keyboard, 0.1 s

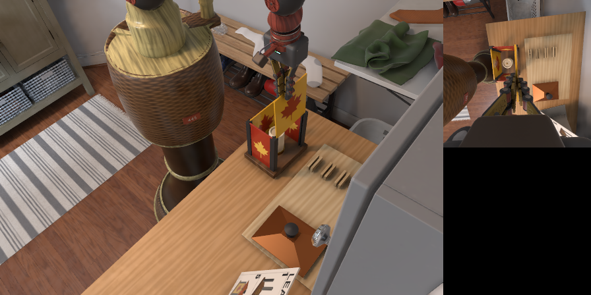R 104 617 664, 6 100 7, 69 1 -73, 3. Camera 956, -8 78 62, 99 10 0

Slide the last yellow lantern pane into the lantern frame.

> f2 x3
